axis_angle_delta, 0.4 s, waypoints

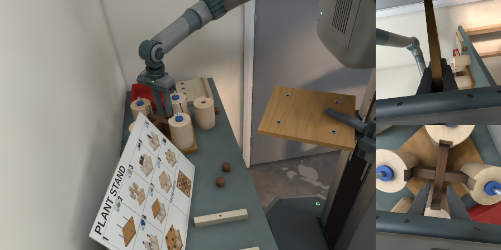R 616 -233 116, 0 0 -100, 79 -61 0, 40. L 79 -5 214, 55 -84 0, 0 0 -100, 15. Base. Camera 434 669 768, 8 -77 -63, -99 -1 -12

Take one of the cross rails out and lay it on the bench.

right position: 0.0 0.0 -4.5; rotation: 0.08 -0.99 -0.14 0.2
left position: 0.0 0.0 0.1; rotation: -0.42 -0.91 -0.01 0.9; gripper: 0.0
base: 0.0 0.0 0.0
